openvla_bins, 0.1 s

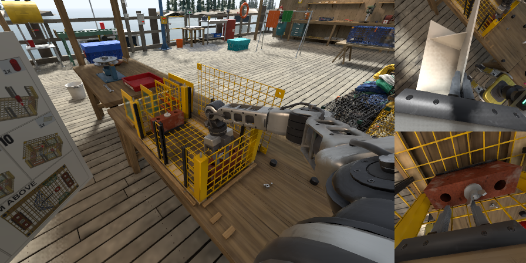R 100 112 689, 17 89 41, 77 -38 51, 44. L -305 1 95, 10 57 82, 96 16 -23, 3. Base. Head -40 36. Camera 1357, 0 -81 -59

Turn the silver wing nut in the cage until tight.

121 124 133 128 128 128 102 128 128 128 128 128 128 0 128 128 128 128 128
